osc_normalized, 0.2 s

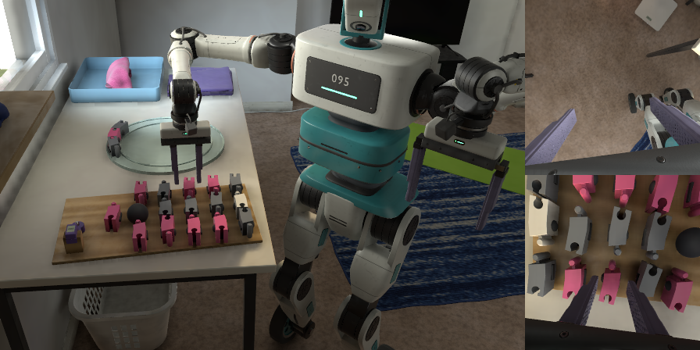R 358 -325 74, 1 0 -100, 76 -65 1, 50. L 319 353 276, 0 0 -100, 0 -100 0, 128. Base. Camera 1151 555 821, -67 -52 -53, -63 78 3

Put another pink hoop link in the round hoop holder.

[-0.005, -0.001, -0.019, 0.000, 0.000, 0.000, 0.22, 0.000, 0.000, 0.000, 0.000, 0.000, 0.000, -1.00, 0.000, 0.000, 0.000]
